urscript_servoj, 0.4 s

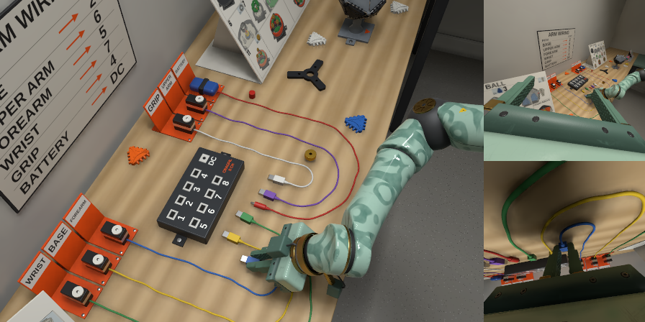R joints 59 29 -84 108 37 -92 -71, 525 -80 22, 70 5 -71, -6 100 1, 14. L joints 14 66 27 126 -89 66 -45, 454 296 404, 65 -72 -24, -76 -63 -18, 110. Torso joints 302. Base. Camera 392 231 826, 25 -52 -82, -92 -39 -4
servoj([1.0369, 0.5003, -1.4739, 1.8833, 0.6441, -1.6115, -1.2372]) # right
rq_move(223) # right
servoj([0.2510, 1.1604, 0.4674, 2.1928, -1.5601, 1.1450, -0.7821]) # left
rq_move(0) # left
set_torso([0.302])
set_base([0.000, 0.000, 0.0000])

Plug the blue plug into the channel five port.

servoj([0.9920, 0.4894, -1.3061, 1.9279, 0.7210, -1.7178, -0.9715]) # right
rq_move(255) # right
set_base([0.000, 0.000, 0.0003])
